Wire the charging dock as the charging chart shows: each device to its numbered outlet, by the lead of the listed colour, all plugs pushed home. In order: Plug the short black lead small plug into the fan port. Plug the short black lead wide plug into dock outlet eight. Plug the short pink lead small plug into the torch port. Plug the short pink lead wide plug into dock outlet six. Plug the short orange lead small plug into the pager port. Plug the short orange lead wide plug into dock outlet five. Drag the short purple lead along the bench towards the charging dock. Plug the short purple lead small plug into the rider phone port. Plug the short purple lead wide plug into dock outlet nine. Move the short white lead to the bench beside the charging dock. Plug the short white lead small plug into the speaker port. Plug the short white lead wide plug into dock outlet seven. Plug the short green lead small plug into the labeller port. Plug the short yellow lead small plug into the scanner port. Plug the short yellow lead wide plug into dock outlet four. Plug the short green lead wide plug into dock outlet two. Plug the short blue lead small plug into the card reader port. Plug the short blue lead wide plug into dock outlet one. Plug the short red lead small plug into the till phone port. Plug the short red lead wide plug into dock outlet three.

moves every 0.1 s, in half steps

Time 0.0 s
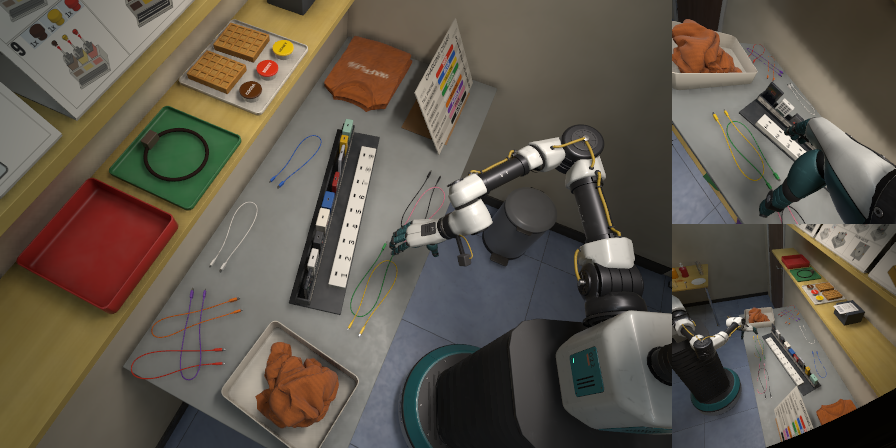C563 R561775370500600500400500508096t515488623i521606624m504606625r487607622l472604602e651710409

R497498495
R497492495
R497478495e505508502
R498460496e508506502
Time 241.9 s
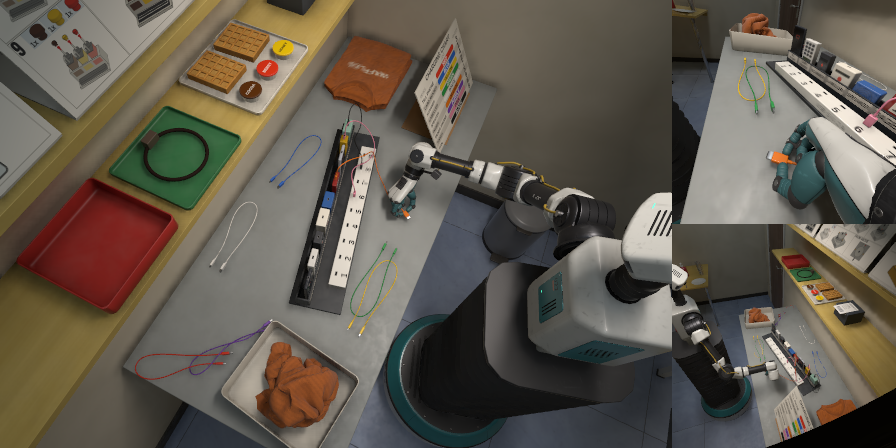C563 R568833431523589461413500450005t517533606i518560608m507545563r490543556l478542551e639767421

R500472497501486512500t500505497i502491495
R500446497502470522500t500507496i502490494
R498422497504458532500t500508496i502489494
R494414495505454536500t500509496
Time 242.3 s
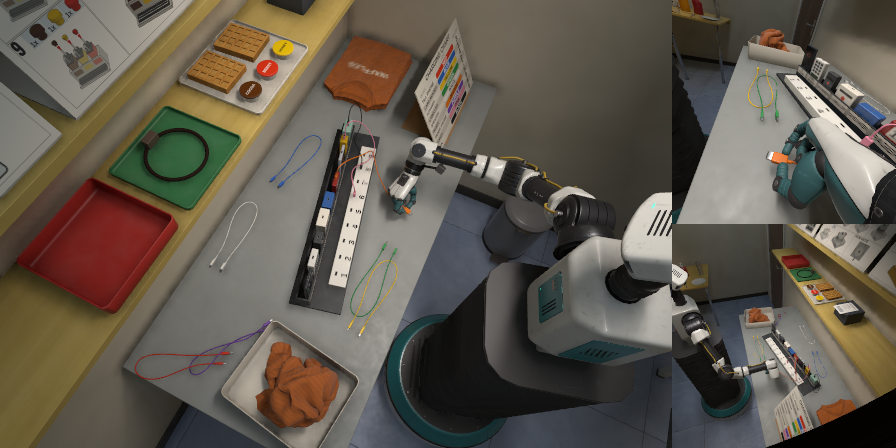C563 R568825431518592465424491436004t517533606i519559608m507545563r490543556l478542551e641763424

R490408497506452541500
R488410497507454542500
R480416497510456545500
R474426495514460547500
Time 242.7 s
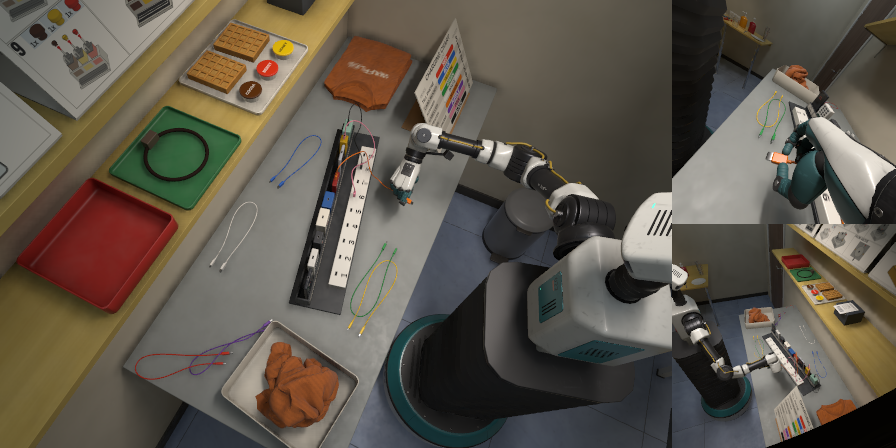C563 R564808431499597474453477415004t517533606i519559608m507545563r490543556l478542551e643754431

R462438497515466552500
R452450500517472555500
R442466500517480558500
R433480499517488558500
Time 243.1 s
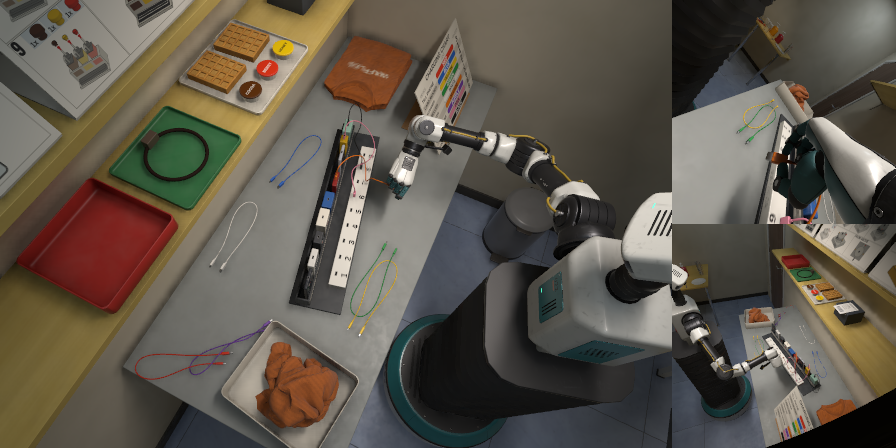C563 R554798431468593483481476405004t517533606i519559608m507545563r490543556l478542551e643750433

R425496498518494559500
R420508498519500561500
R418516498521506562500
R419522497521512560500
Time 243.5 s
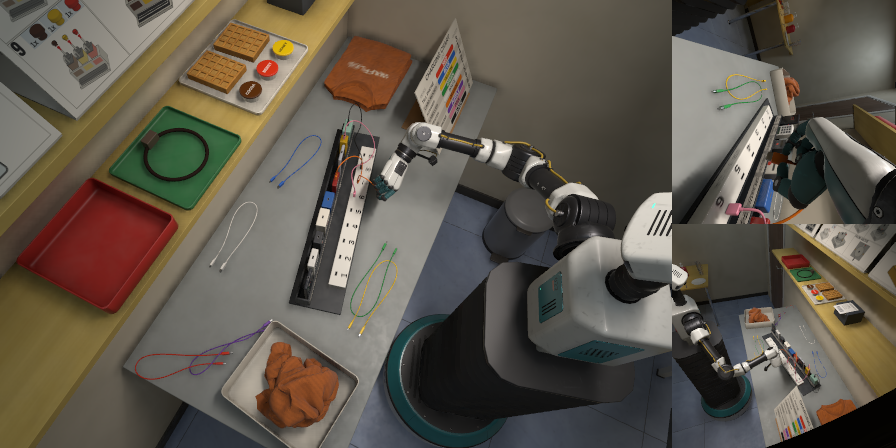C563 R537798432433574493491482402004t517533606i519559608m507545563r490543556l478542551e641756430

R426528496522516554500
R436532496520520545500
R449530496517520535500
R462526497514516527500
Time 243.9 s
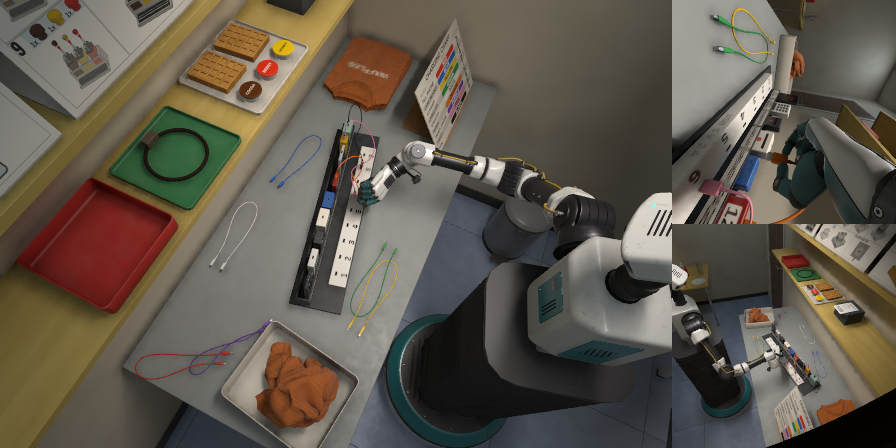C563 R523803432414549510484491402004t517533606i519559609m507545563r490543556l478542551e639765422

R479514496508510517500
R493504498
hold
hold
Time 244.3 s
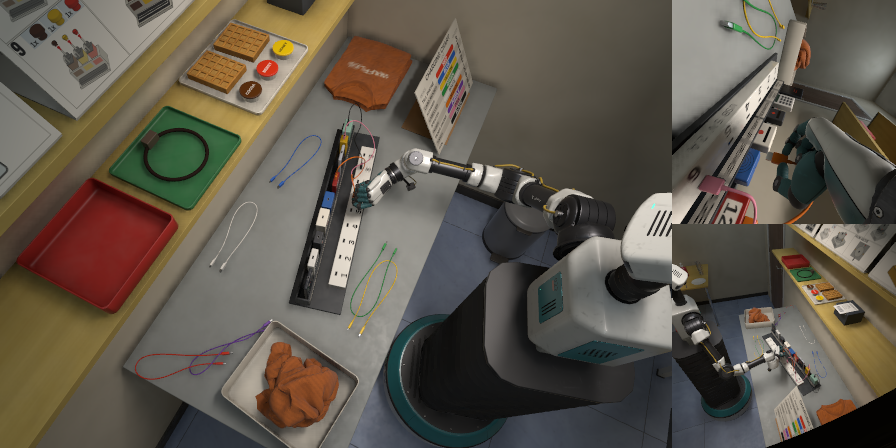C563 R520805432411542515480493402004t517533606i519559609m507545563r490543556l478542551e638768420

hold
R498518497499496498500
R496538495497492500500
R495552494496490501500
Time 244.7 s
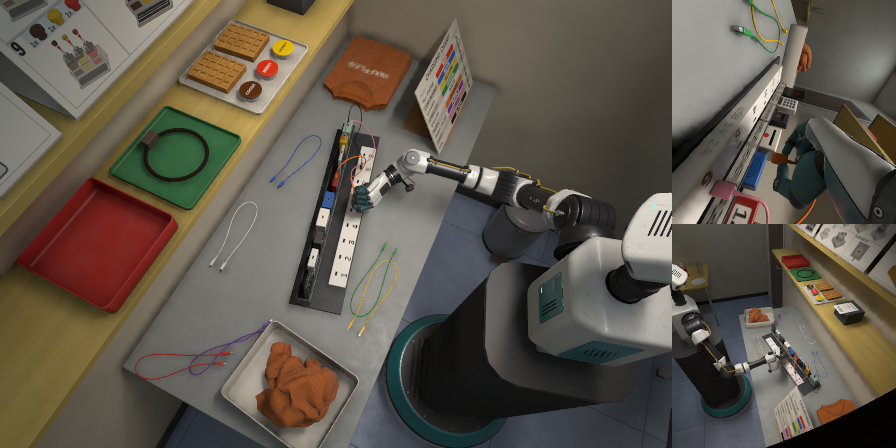C563 R519810432410543512483492402004t517533606i519559609m507545563r490543556l478542551e636769418

R495550494496490501500
R498544494497492500500
R499534493497494500500
R502520496499496498500
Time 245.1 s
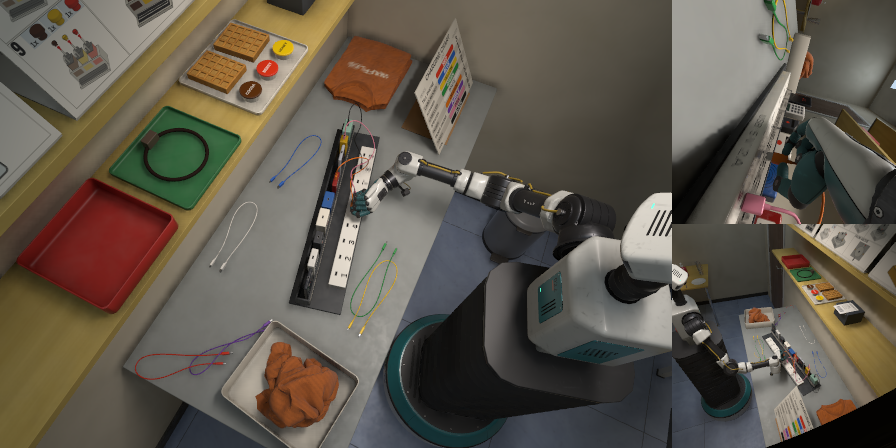C563 R519819431410543506488489401004t517533606i519559609m507545563r490543556l478542551e628771415

Rt502509496
hold
hold
hold
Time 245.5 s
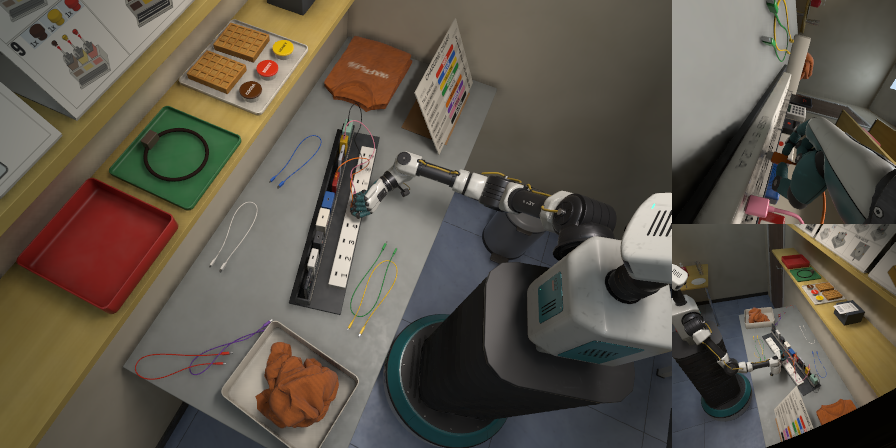C563 R519820431410543506489490401005t518533606i519559608m507545563r490543556l478542551e627771415

hold
R500496497
R500498497501498502500
R502500499505496504500
R502502499506494505500
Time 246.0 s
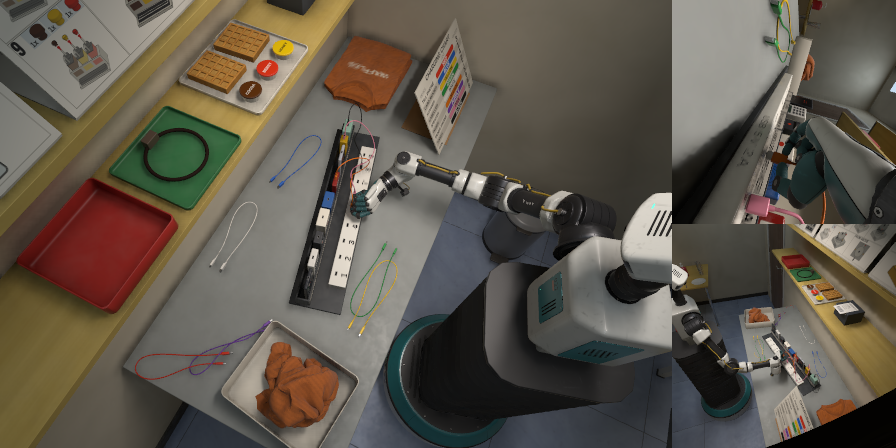C563 R519820431409542505491491401005t518533606i519559608m507545563r490543556l478542551e627771415

R502504499
R500504497
R498500497
R498500497
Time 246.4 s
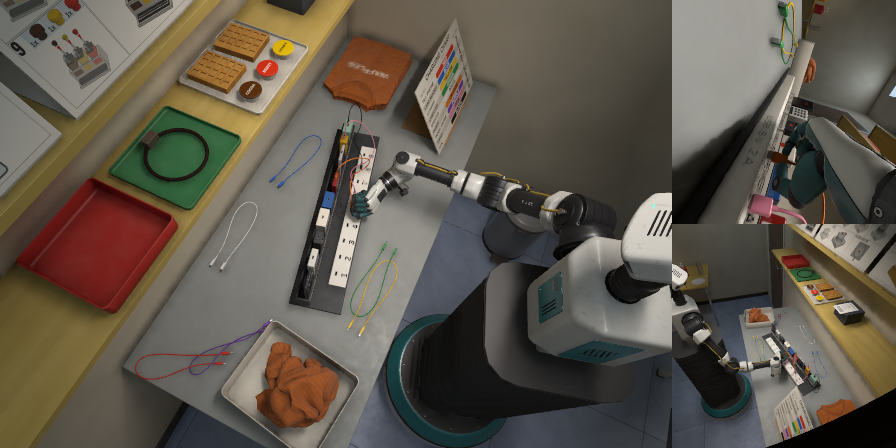C563 R519821431409541504492492401005t518533606i519559608m507545563r490543556l478542551e625771414

R499502498
R500504497
R503504498
R503506498
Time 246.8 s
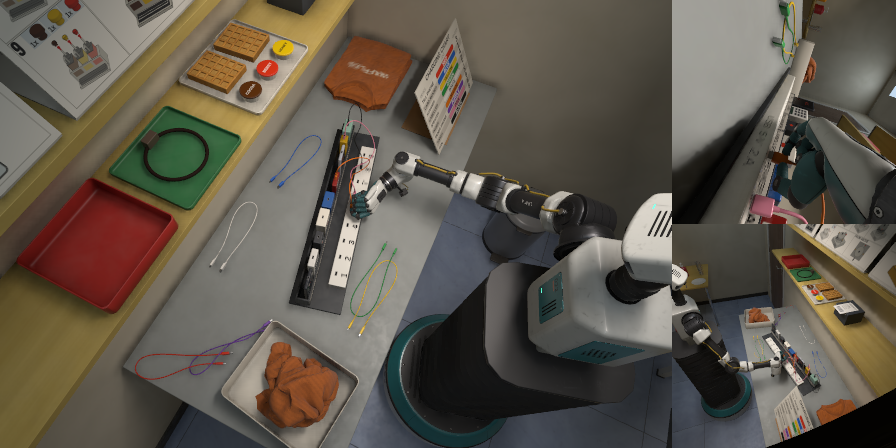C563 R519822431409541504492492401004t517533606i519559608m507545563r490543556l478542551e624771414

hold
hold
hold
R502502499503500500500i502488493
R502500496503502500500
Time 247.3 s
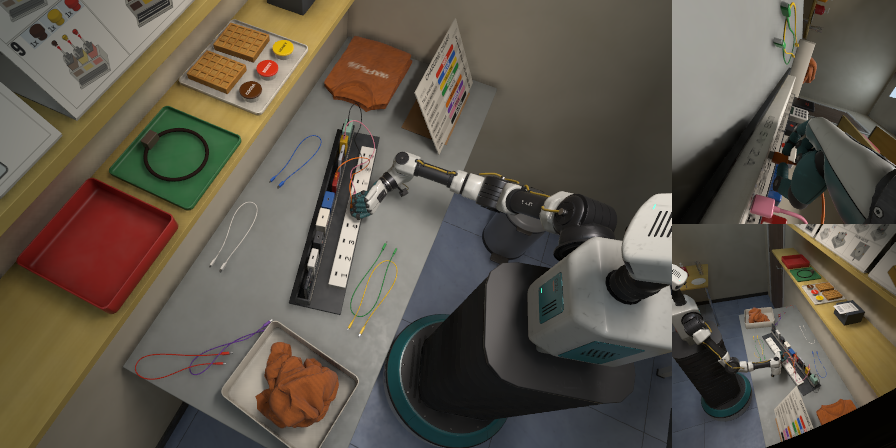C563 R519822431409540505492493401004t517533606i519559608m507545563r490543556l478542551e624771414

R502504496501514502500
R502508499497520500500
R503510500496508501500
R501510502497488500500
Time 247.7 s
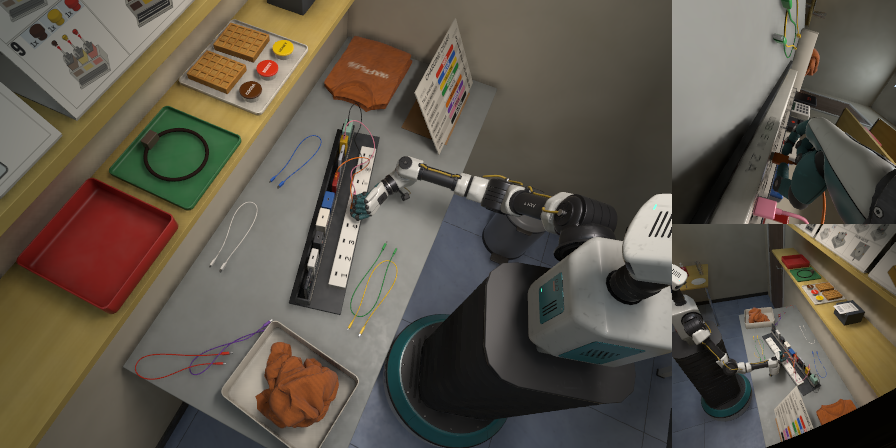C563 R519822431409540510486491401004t517533606i520559609m507545563r490543556l478542551e628772413

R500508503497474500500
R498508501497474500500
R500508500497494500500
R502510499497514500500
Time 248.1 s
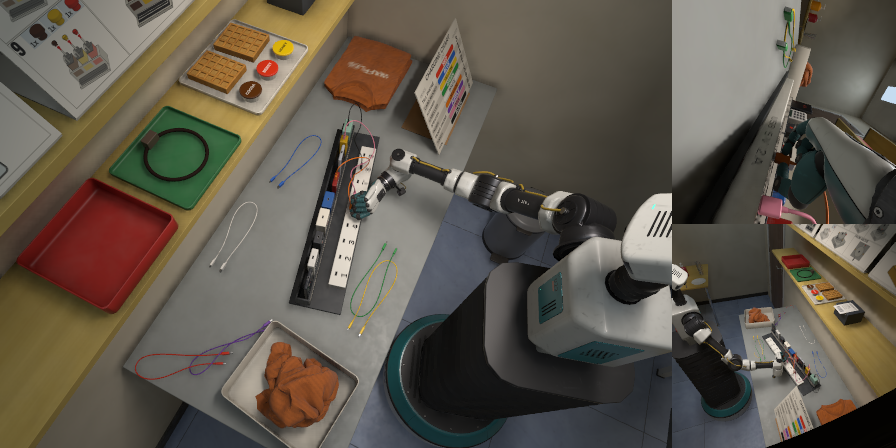C563 R518823431408539500495489401004t516533606i520559608m507545563r490543556l478542551e618769414

R506510498497518500500
R504510499497510500500
hold
R500506500499500498500
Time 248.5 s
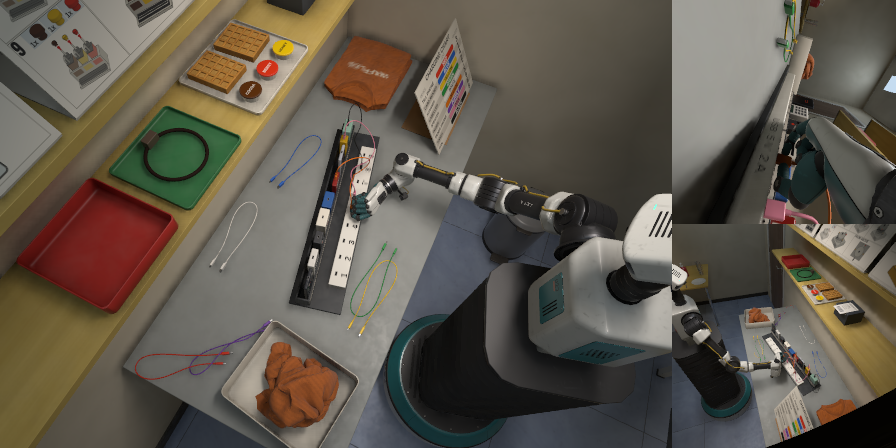C563 R519824431408539505489487401004t516533607i520559608m507545563r490543556l478542551e623771413

R500504500
hold
hold
R502498499
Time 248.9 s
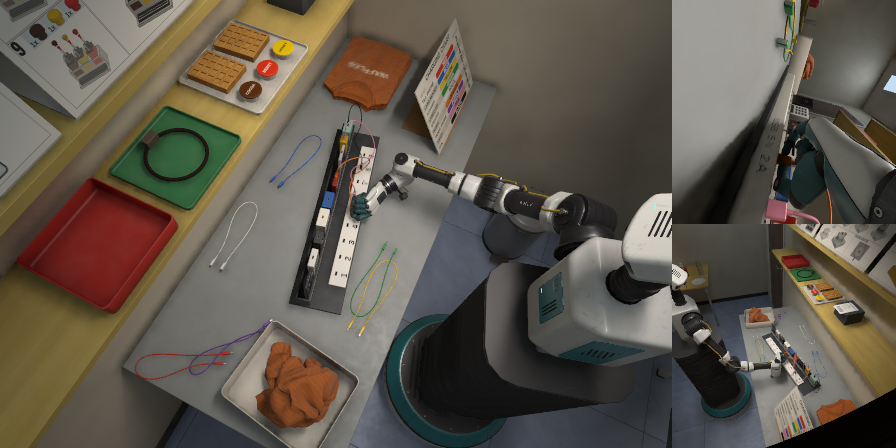C563 R519825431408540505490487401004t516533607i520559608m507545563r490543556l478542551e622771413

R502496499t504509495
R500494500
hold
R500494497
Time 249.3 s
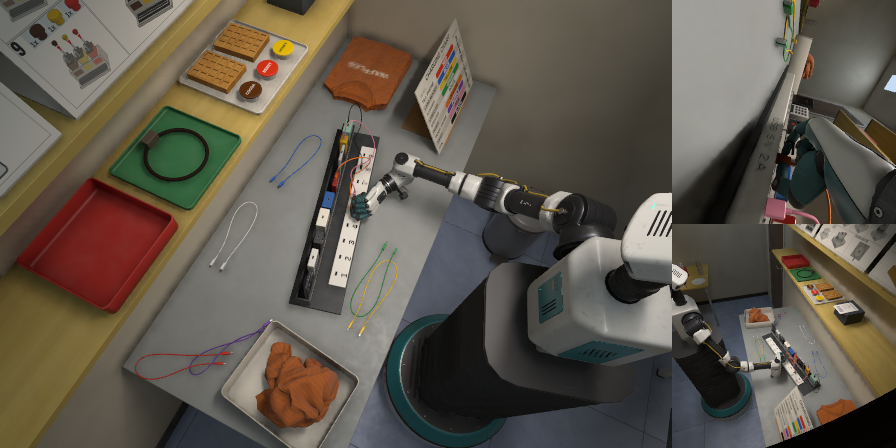C563 R519824432409540505489487401005t518533607i520559608m507545563r490543556l478542551e623771413

hold
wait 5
R500494497
hold
hold
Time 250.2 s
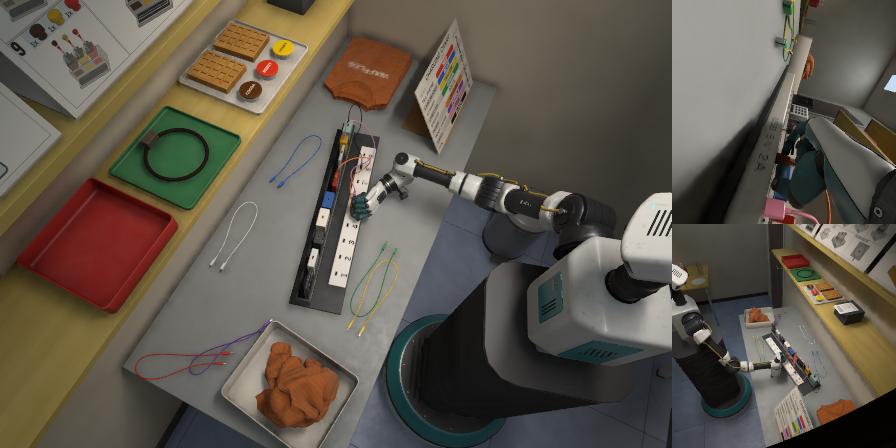C563 R519824432409540505489487401005t519532607i520559608m507545563r490543556l478542551e623771413

hold
hold
Rt501505498i500494497
Rt499500500i500499500
Rt500498500i500502500
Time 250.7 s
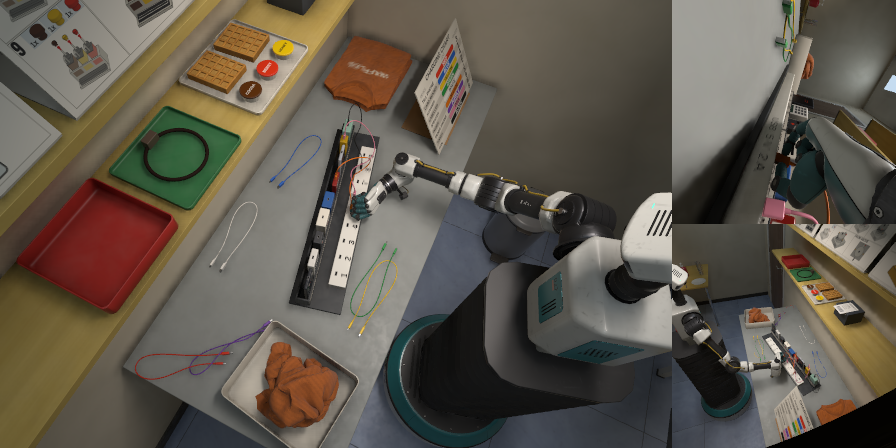C563 R519824431408540505489487401005t519532607i520559608m507545563r490543556l478542551e623771413

Rt500496500i500505500
Rt499493500i499508500m500499503r500499502l500499501
Rt499495500i498507500m500499506r501497503l501497503
Rt499499499i498504499m500500507r500499505l500499504
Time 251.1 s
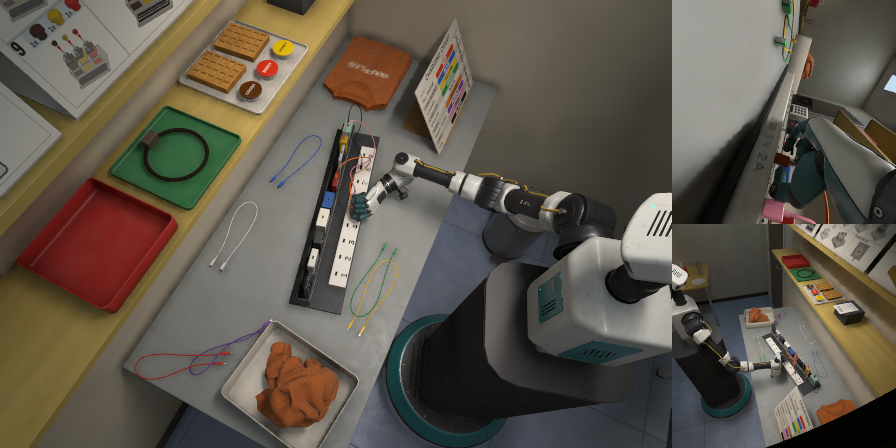C563 R518824431408540505489487401014t518526607i519567608m507544567r490541558l478540553e623771413

Ri499501499m500500506r500499504l501499503
R503496498i499499500m500500505r500501505l500501504
R503492498m500500504r500499505l501499504
R502490496l501499504
